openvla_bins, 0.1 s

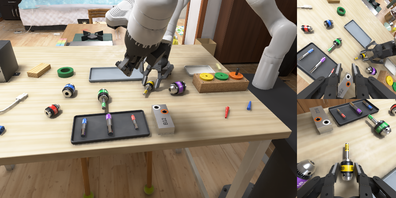R 10 -66 786, -28 96 -5, -94 -26 21, 39. L -42 -87 554, -25 35 90, 61 -66 43, 26. Camera 413, 5 -83 -56

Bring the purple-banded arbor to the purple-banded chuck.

128 128 128 128 128 128 117 127 130 127 129 121 112 79
